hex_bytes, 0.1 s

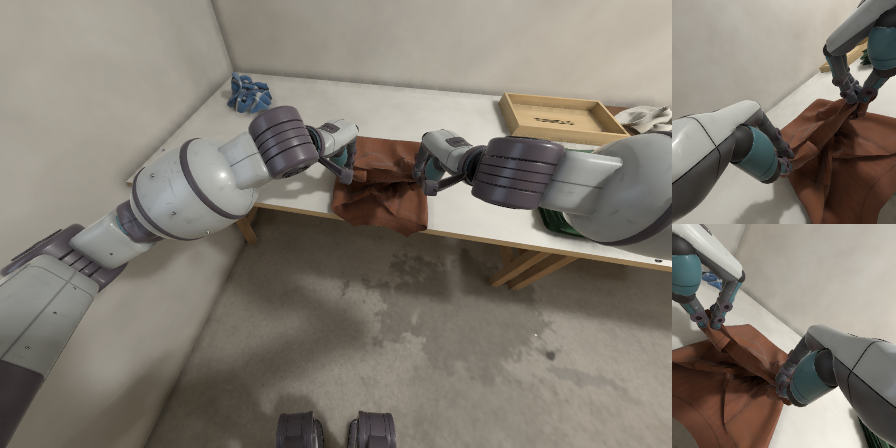R 204 386 414, -2 94 33, -7 -33 94, 0, tips 21 47 153, 29 64 155, 4 59 154. L 22 388 450, 14 95 29, -42 33 -85, 0, tips 20 -45 153, 31 -60 154, 3 -60 154. Base. Head 0 55. Camera 494, 0 82 57, 100 0 0

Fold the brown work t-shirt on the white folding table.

8087C38327F7801801FFF80080080080080080080080080080B8318348137FD802FFF800800800800800800800800800800800800800800
